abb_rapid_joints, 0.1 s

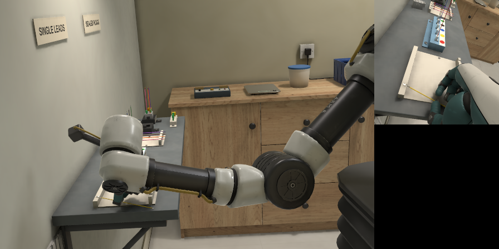R joints 48 -12 64 -51 -107 108, 594 -249 864, 26 -10 -96, -34 -94 0, 2, tips 17 34 107, 18 60 108, 6 44 74, -10 40 66, -21 39 59. Torso joints 276. Base. Camera 486 580 1267, -5 -96 -28, -99 7 -7
MoveAbsJ [48.0,-12.1,64.4,-51.3,-106.8,108.0], vmax, fine, tool0;
g_MoveTo 2.4;
Set_thumb [17.1,34.3,106.6];
Set_index [18.1,59.5,108.3];
Set_middle [6.3,43.7,74.0];
Set_ring [-9.6,40.0,66.0];
Set_little [-21.4,39.0,59.4];
Set_torso [276.3];
Set_base [0.0,0.0,0.0];

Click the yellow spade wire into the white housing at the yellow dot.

MoveAbsJ [47.3,-11.8,64.0,-50.9,-105.9,108.7], vmax, fine, tool0;
g_MoveTo 2.1;
Set_thumb [17.1,35.2,106.7];
Set_index [18.0,59.8,108.2];
Set_middle [6.2,43.9,74.2];
Set_ring [-9.9,40.1,65.6];
Set_little [-21.0,39.1,59.1];
